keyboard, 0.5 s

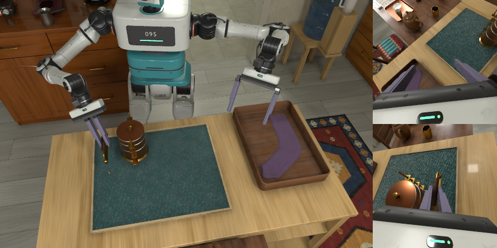R -322 952 701, 38 77 -52, -93 34 -16, 17. L 231 824 739, -26 82 -51, -89 1 46, 128. Base. Camera 1086, 0 77 64, 100 0 0

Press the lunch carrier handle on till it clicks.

R> d47 r91 w20 x17
